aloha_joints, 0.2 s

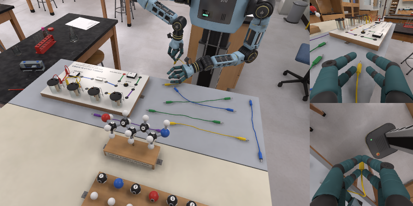R joints 105 47 -126 141 79 -70 -59, 275 -156 929, -3 -6 -100, -88 47 0, 0, tips 19 -4 131, 19 7 131, -19 9 131, -19 -8 131. L joints -7 5 -37 105 -157 27 -114, 442 -100 904, 63 -71 -31, -75 -67 0, 20, tips 19 18 131, 19 -18 131, -19 -19 131, -19 19 131. Torso joints 751. Base. Camera 1286 243 1585, -63 -33 -70, -48 88 2
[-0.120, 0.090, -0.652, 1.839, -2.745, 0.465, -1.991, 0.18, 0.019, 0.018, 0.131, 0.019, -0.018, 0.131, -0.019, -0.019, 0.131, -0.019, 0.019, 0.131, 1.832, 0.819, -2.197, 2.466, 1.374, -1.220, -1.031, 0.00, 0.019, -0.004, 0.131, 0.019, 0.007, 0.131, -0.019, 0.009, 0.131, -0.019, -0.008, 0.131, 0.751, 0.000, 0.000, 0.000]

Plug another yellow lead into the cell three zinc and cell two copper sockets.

[-0.072, 0.137, -0.679, 1.772, -2.670, 0.405, -2.007, 0.13, 0.019, 0.016, 0.131, 0.019, -0.015, 0.131, -0.019, -0.016, 0.131, -0.019, 0.016, 0.131, 1.832, 0.818, -2.197, 2.465, 1.373, -1.220, -1.030, 0.00, 0.019, 0.009, 0.125, 0.019, -0.013, 0.121, -0.019, -0.011, 0.121, -0.019, 0.013, 0.121, 0.751, 0.000, 0.000, 0.000]
